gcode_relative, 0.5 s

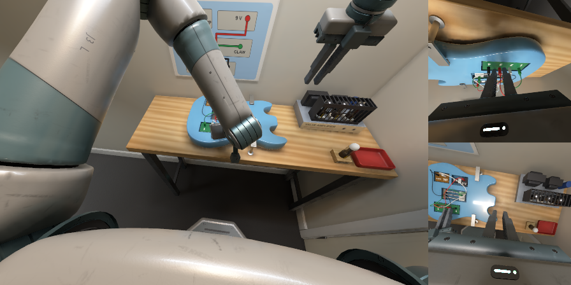R 583 -244 284, 21 0 -98, 0 -100 0, 17. L 532 27 84, 67 24 -70, -34 94 -1, 17. Base. Camera 127 7 535, 57 7 -81, 12 -99 0

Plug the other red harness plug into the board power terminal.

T1 G91 G1 X0.4 Y0.0 Z-0.2
T2 G91 G1 X-31.8 Y-11.9 Z71.4 A-0.9 B3.3 C-0.2 S60.4
